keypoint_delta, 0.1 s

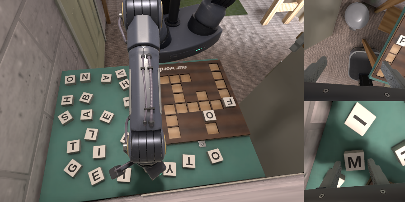R -5 575 87, 0 100 0, -59 1 81, 53. L 510 371 424, 0 100 0, -92 0 -38, 110. Base. Camera 615, 1 88 48, 100 -1 0

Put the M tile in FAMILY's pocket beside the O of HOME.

R500505500 L500500500500500500500500500 B500500500
